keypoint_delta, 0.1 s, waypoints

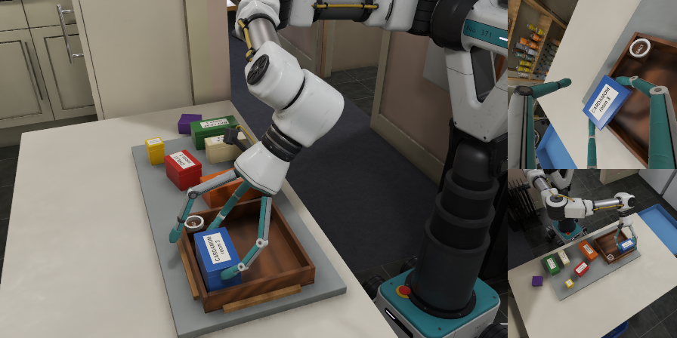R -91 534 575, -59 79 -19, 75 62 25, 103, tips 0 -54 200, 52 29 200, -52 29 199. Base. Camera 645, -1 55 83, 100 1 0

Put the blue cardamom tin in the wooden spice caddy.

R499520498512509503489490496t500500500i451493493m549493493 B500500500
